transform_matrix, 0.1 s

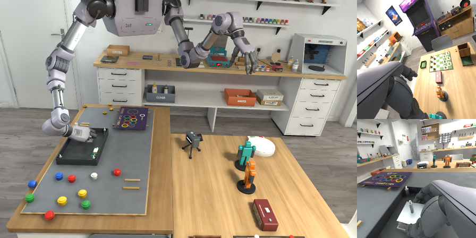R 136 -354 927, -53 39 -75, 57 82 3, 48, tips 15 15 124, 23 78 126, 5 78 125, -12 43 56, -28 40 51. L 589 255 1362, 0 0 -100, -100 0 0, 96, tips 15 12 123, 26 -105 124, 5 -106 125, -16 -106 122, -40 -102 103. Base. Camera 1358 -702 1723, -68 55 -48, 59 80 7
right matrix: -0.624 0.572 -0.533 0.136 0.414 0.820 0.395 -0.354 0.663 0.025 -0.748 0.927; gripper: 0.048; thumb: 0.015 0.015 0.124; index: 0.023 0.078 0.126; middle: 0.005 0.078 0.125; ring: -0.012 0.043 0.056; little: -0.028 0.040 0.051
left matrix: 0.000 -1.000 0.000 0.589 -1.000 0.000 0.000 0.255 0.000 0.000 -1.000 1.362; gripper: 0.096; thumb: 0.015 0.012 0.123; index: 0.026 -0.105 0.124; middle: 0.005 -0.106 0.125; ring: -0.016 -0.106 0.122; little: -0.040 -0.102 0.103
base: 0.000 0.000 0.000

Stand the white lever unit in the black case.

right matrix: -0.619 0.575 -0.535 0.136 0.418 0.818 0.395 -0.354 0.665 0.020 -0.746 0.927; gripper: 0.049; index: 0.023 0.079 0.125; little: -0.027 0.040 0.051
left matrix: 0.000 -1.000 0.000 0.589 -1.000 0.000 0.000 0.256 0.000 0.000 -1.000 1.362
